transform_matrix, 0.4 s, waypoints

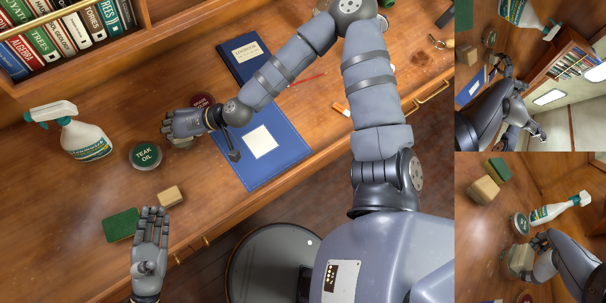R 516 -331 58, 32 -27 -91, 86 48 16, 55, tips 14 11 125, 21 80 125, 4 82 125, -12 74 122, -27 76 110. L 482 -27 249, -21 -51 84, -39 83 41, 96, tips 15 12 123, 21 -106 124, 3 -106 125, -12 -107 122, -28 -105 102. Camera 364 0 868, 1 -35 -94, -98 -21 6
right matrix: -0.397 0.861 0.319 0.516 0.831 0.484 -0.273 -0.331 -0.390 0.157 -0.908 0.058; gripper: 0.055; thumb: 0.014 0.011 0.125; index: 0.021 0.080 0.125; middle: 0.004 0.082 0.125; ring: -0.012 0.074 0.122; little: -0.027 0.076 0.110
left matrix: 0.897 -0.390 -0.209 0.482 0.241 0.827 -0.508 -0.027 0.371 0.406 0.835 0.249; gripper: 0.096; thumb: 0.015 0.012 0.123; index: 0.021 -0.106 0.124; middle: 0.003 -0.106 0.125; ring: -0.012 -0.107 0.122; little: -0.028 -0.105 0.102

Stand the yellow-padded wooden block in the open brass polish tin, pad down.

right matrix: -0.399 0.860 0.320 0.517 0.831 0.486 -0.271 -0.331 -0.388 0.158 -0.908 0.058; gripper: 0.061; thumb: 0.014 0.008 0.124; index: 0.021 0.084 0.126; middle: 0.004 0.085 0.125; ring: -0.012 0.077 0.122; little: -0.027 0.079 0.110
left matrix: 0.897 -0.390 -0.209 0.482 0.240 0.826 -0.509 -0.027 0.371 0.406 0.835 0.249; thumb: 0.015 0.013 0.123; middle: 0.003 -0.107 0.125
